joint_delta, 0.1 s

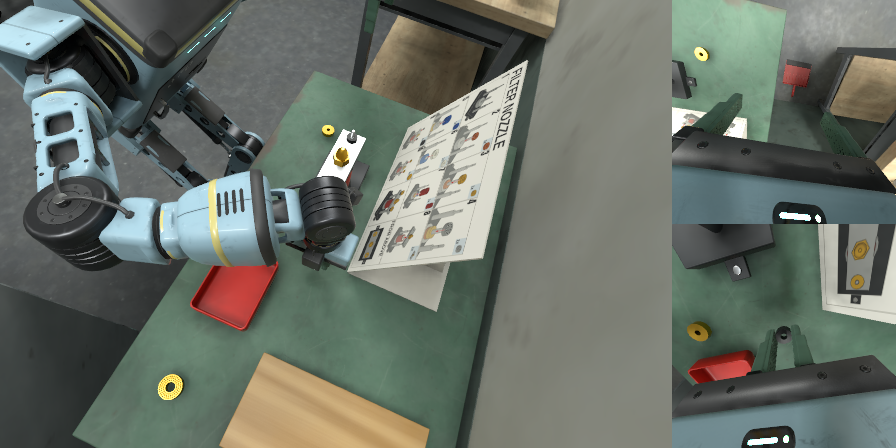R joints 137 44 -97 80 -82 93 -57, 608 -305 40, 0 0 -100, 100 5 0, 21. L joints 159 43 -95 100 -63 103 -122, 487 221 197, 0 0 -100, 0 100 0, 110. Torso joints 263. Base. Camera 674 -513 650, -10 43 -90, 90 43 10

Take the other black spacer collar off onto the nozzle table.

R480508496499486479490490 B500500500
